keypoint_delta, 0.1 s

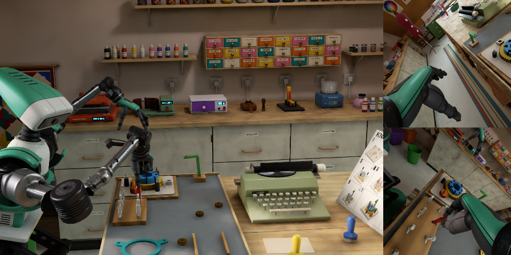R -199 583 1631, 0 100 0, -8 0 100, 0, tips 15 36 124, 16 56 126, 6 44 65, -9 40 58, -21 40 52. L -273 501 2128, 0 100 -1, -100 0 -8, 96, tips 15 12 123, 21 -106 124, 4 -106 125, -13 -107 122, -28 -104 102. Base. Camera 701, 0 23 97, 100 2 0

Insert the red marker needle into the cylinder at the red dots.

R499454504500500496501500505t502514495i502486495m500501497r499501499l500500499 L500500500 B500500500
